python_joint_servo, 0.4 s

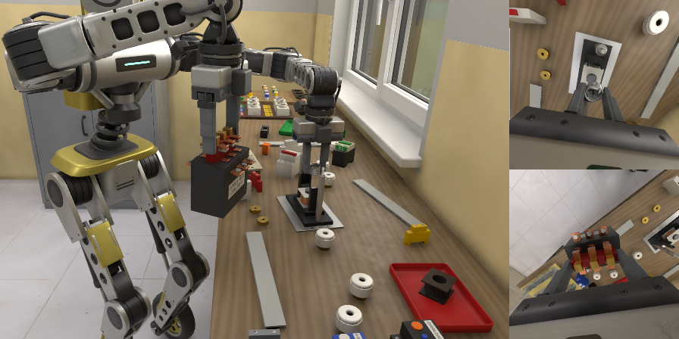R joints 104 24 -84 64 97 -106 23, 542 -160 287, 0 0 -100, -31 95 0, 80. L joints 85 34 -83 78 85 -93 5, 530 186 124, 0 0 -100, 63 78 0, 30. Torso joints 370. Base. Camera 976 -629 502, -56 73 -39, 78 62 3
right.servo_j([1.815, 0.422, -1.464, 1.112, 1.684, -1.854, 0.402])
right.gripper.move(0.080)
left.servo_j([1.476, 0.587, -1.452, 1.360, 1.475, -1.617, 0.086])
left.gripper.move(0.030)
torso.move(0.370)
base.move(0.000, 0.000, 0.000)

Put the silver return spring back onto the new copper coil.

right.servo_j([1.820, 0.422, -1.461, 1.111, 1.686, -1.858, 0.402])
right.gripper.move(0.070)
left.servo_j([1.422, 0.578, -1.466, 1.364, 1.443, -1.566, 0.099])
left.gripper.move(0.026)
